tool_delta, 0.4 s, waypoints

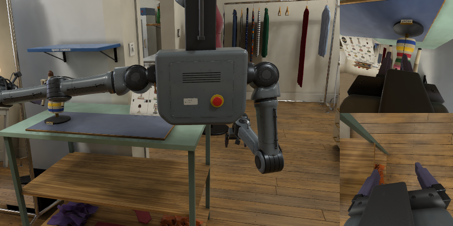R 347 678 1543, 2 87 50, 100 0 -5, 94. L -686 363 1445, 47 56 68, -82 0 57, 28. Base. Camera 1327, -1 30 95, 100 4 0

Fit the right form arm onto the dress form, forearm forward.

done
